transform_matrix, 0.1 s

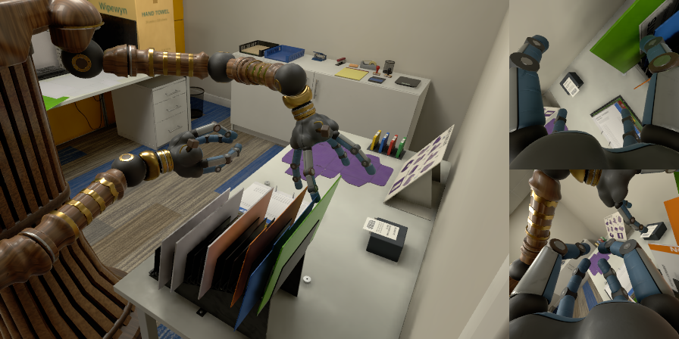R 643 157 430, 61 79 3, 1 3 -100, 28, tips 0 -24 179, 24 0 179, 0 24 179, -23 0 179. L 926 189 381, 54 -11 -83, -20 -98 0, 195, tips 0 110 179, 110 0 179, 0 -110 179, -110 0 179. Base. Camera 988 -654 896, -27 81 -53, 93 35 6
right matrix: 0.789 0.010 0.614 0.643 -0.614 0.029 0.789 0.157 -0.010 -1.000 0.029 0.430; gripper: 0.028; thumb: 0.000 -0.024 0.179; index: 0.024 0.000 0.179; middle: 0.000 0.024 0.179; ring: -0.023 0.000 0.179
left matrix: 0.819 -0.197 0.539 0.926 -0.162 -0.980 -0.111 0.189 0.551 0.004 -0.835 0.381; gripper: 0.195; thumb: 0.000 0.110 0.179; index: 0.110 0.000 0.179; middle: 0.000 -0.110 0.179; ring: -0.110 0.000 0.179
base: 0.000 0.000 0.000

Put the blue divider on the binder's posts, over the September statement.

right matrix: 0.822 0.089 0.562 0.667 -0.563 -0.016 0.826 0.114 0.082 -0.996 0.037 0.455; index: 0.024 -0.001 0.179; ring: -0.024 0.000 0.178
left matrix: 0.819 -0.197 0.539 0.926 -0.162 -0.980 -0.111 0.188 0.550 0.004 -0.835 0.381
